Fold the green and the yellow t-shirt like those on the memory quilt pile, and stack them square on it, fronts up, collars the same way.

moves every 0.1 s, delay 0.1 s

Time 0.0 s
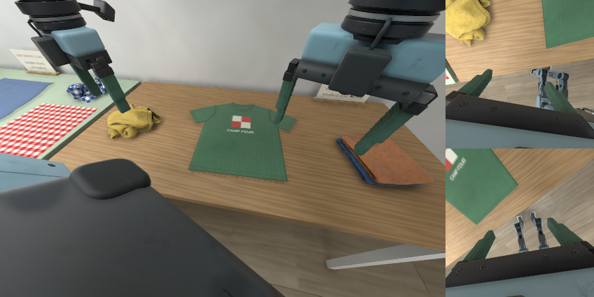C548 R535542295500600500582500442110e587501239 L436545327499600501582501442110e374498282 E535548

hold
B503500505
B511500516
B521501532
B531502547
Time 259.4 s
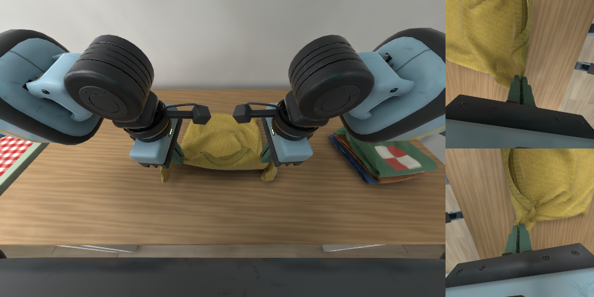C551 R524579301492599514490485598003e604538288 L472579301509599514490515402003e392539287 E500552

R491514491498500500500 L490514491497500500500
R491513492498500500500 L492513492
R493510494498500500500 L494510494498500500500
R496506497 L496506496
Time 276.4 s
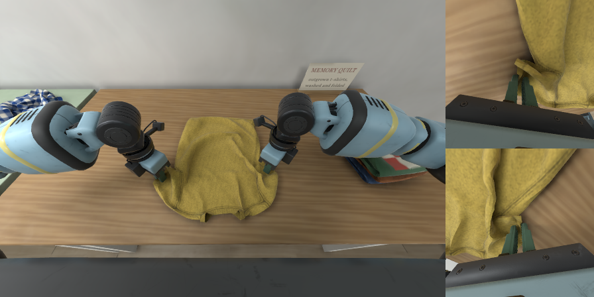C551 R535606311496600497566505575005e609553284 L451607304505600497586494450004e378554275 E500552

R498503498 L503502498
hold
hold
R500502499
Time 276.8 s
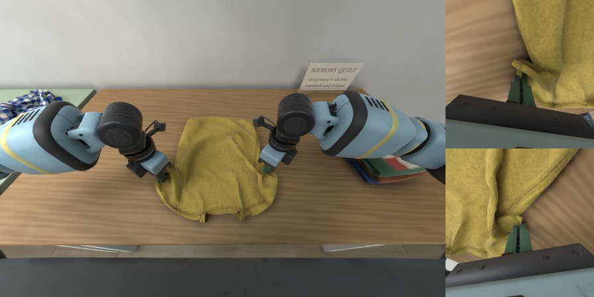C551 R535606310496600497566505575003e609553284 L452607304505600497587495450003e379554276 E500552

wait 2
R501501500500501500500 L499501500
R502499501500502501500 L498499501500499499500
R504496502500504502500 L496495502501499498500
R506492502500505503500 L495492503501499497500
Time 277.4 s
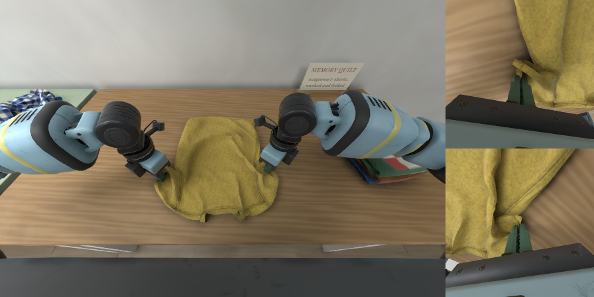C551 R535606311495600497567505574003e610553284 L452606304506600497587494451003e378554275 E500552

R507490502501506504500 L495490503501499496500
R507490502501506504500 L495490502501499496500
R506491501501506504500 L496490501501498497500
R506491501501506504500 L497491501501498497500
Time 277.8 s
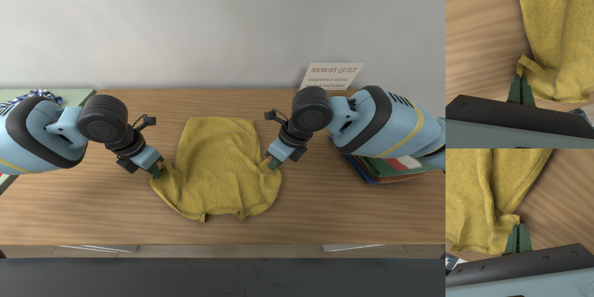C551 R539601311489599499574509567003e615551280 L449601305512599499587490452003e374552271 E500552

R506492500500507504500 L498491500500499496500
R506493498499507504500 L498492499500499496500
R506493496498506504500 L499493498500498496500
R506493494498506504500 L499493497499498496500
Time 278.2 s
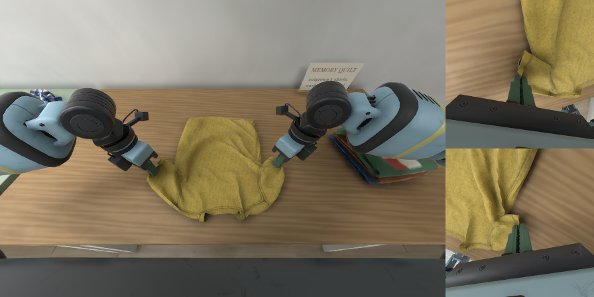C551 R541598311483599499579514559003e619551276 L448598305517598500588485455003e371551268 E500552

R505493492499506504500 L499493496499499496500
R505493491499506504500 L500493495500499496500
R505494489498506504500 L500494494500498497500
R505495489498506503500 L500495494499498497500
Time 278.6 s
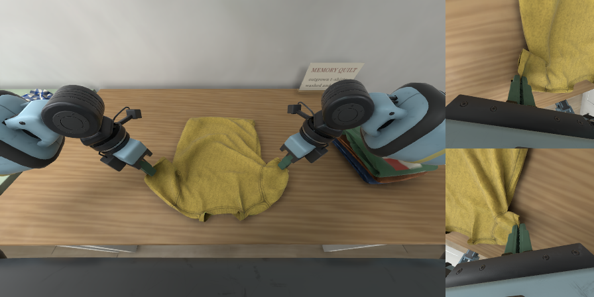C551 R544595307477597499584520551003e624550271 L448595303523597500588480457003e369551265 E500552

R503496492499505502500 L500497495499499497500
R502498495500503502500 L500498497
R501499497 L500499498
hold
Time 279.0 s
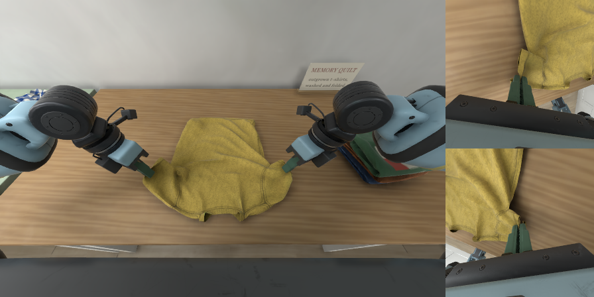C551 R545594304474597500585523547003e627550268 L448594301525597500588477458003e368550264 E500552

hold
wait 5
R501500500 L499500500500500499500
hold
R503499499500500501500 L497499500500499499500
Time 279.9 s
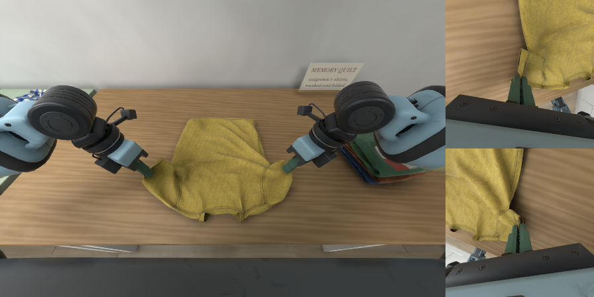C551 R545594304474597500585523547003e627550268 L448594301526597499587476458003e368550263 E500552

R504499499500500502500 L495498500500499498500
R505499499500500502500 L495498500501500498500
R505498499500500502500 L495499500501500498500
R504498499 L495499500500500498500
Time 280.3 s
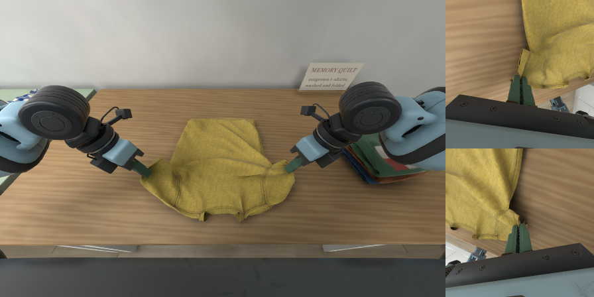C551 R547593304472596500585525547003e629550265 L446593301528596501587475458003e365550260 E500552

R504499498500500502500 L495498500500500498500
R504499498 L495499500
R504499499 L496499499500500499500
hold
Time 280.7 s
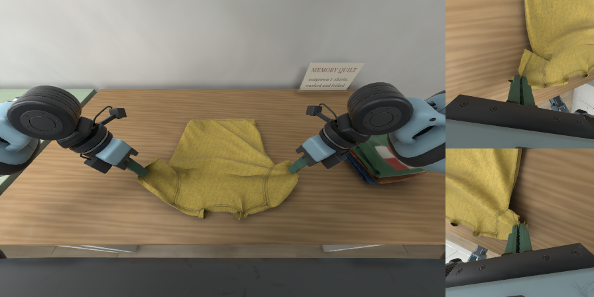C551 R548593303470595500584527547003e631550263 L444593301531595501587473458003e364550257 E500552

hold
hold
hold
hold
R500500500500500501500
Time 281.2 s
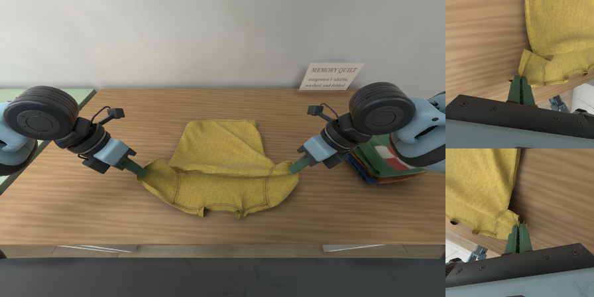C551 R549592303470595500584527547003e631550263 L444592301531595501586472458003e364550257 E500552

hold
hold
hold
hold
R500502501500500499500 L500502501
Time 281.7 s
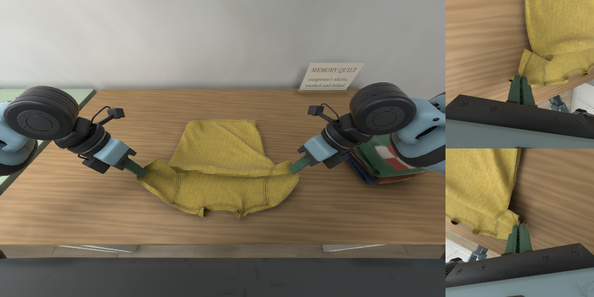C551 R549592303469595500584527547003e631550263 L444592301531595501586472458003e364550257 E500552

R500504502500500498500 L500504502500501502500
R500507503500499496500 L501507502500501504500
R500510504500498495500 L501510503500501505500
R499512505500498494500 L501512504500502506500
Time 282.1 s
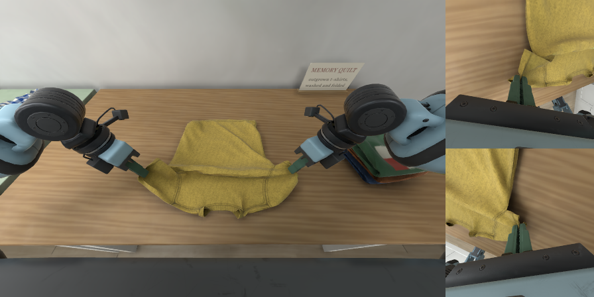C551 R549595304474597499584523548003e629551265 L444595302526596500587476457003e365551260 E500552

R498512505501498494500 L502513504500502507500
R498512505501498494500e491500511 L502513504500501507500
R498512505500498494500 L502512503501501507500
R498511505500498493500 L502512503501501507500e509500512
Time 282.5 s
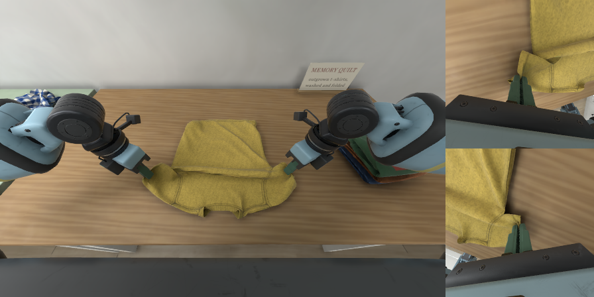C551 R548601307483599499585515551003e625551270 L445601303516599500588485455003e369553265 E500552

R498510505501498493500 L502511503500501506500
R498507504501499495500 L501508503500501504500
R499505502 L501505501500501503500
R500502501500500499500 L501503500
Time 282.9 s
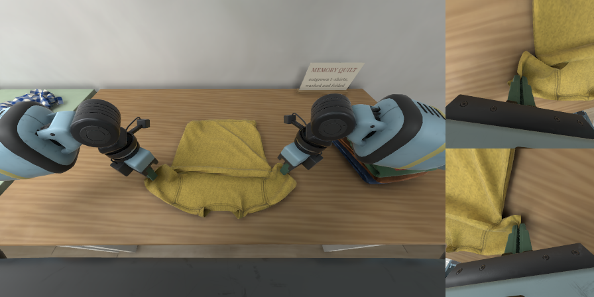C551 R547604308490600500585508553003e622552273 L445605304510600500588491453003e372553268 E500552

R500501500
hold
hold
R502501501500499500511 L498501501500500500511
R504502502500499499521 L496501502501500500521
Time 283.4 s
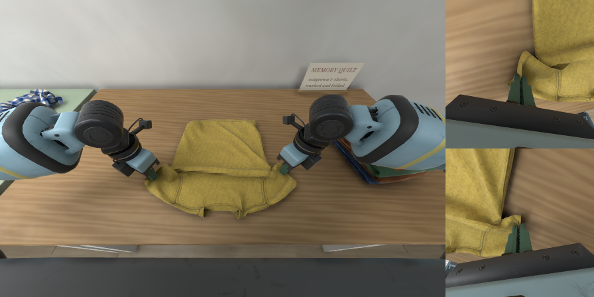C551 R547604308491600500584508553003e622553274 L445605304509600500588492453003e372553269 E500552

R505502503 L495502503
R505501503500500500516 L495501503500500500516
R505500504 L494501503
R505500504500500500508 L494500503500500500508
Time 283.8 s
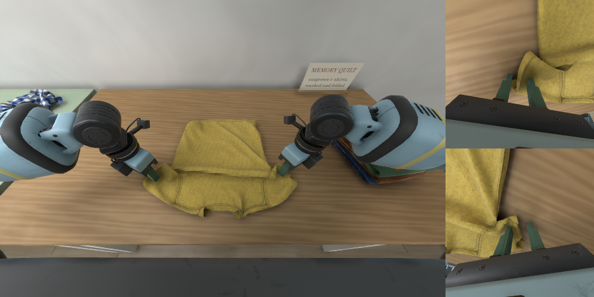C551 R549605309491600500584507553036e622553273 L444606305509600500588492453036e372553268 E500552

R505498503 L495498503
R504495502 L496495502
R503491502 L498491501
R501488501 L499487500
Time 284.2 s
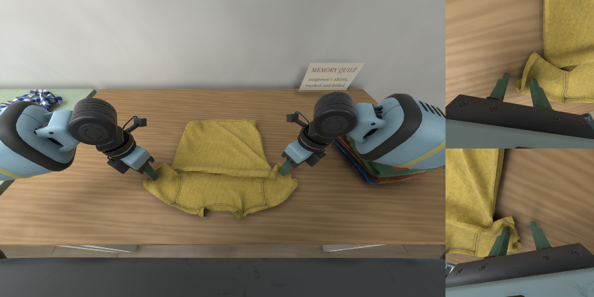C551 R551604311491600500584507554044e623552272 L441604307509600500588492453044e370552267 E500552

R500487501500501500500 L500487501
R500487501501502499497 L500487503501499501497
R500483503501504498500 L500482506501498502500
R499479506502505498496 L500477509502497502496
